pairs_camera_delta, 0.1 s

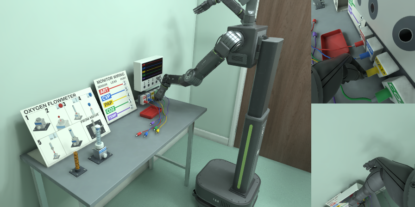R 331 -752 1795, -78 51 -36, -40 3 91, 81, tips 13 -10 103, 18 89 104, 3 90 105, -11 90 102, -24 88 86. L 5 -34 1820, -18 51 84, 52 -68 52, 0, tips 3 -43 102, 14 -41 105, 5 -40 53, -8 -36 47, -18 -35 43. Base. Camera 736, 1 -92 -40

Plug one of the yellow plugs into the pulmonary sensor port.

R: position x=-3 y=+0 z=+3 rotation rx=-0.1 ry=+0.1 rz=-0.2 | L: position x=-7 y=-5 z=+5 rotation rx=+0.4 ry=+0.2 rz=+0.6 thumb thumb_x=+10 thumb_y=+1 thumb_z=+0 index index_x=+1 index_y=+2 index_z=-2 middle middle_x=+0 middle_y=+1 middle_z=+3 ring ring_x=+0 ring_y=+1 ring_z=+2 little little_x=+0 little_y=+0 little_z=+2 | base forward=+0 left=+0 turn_left=+0.0
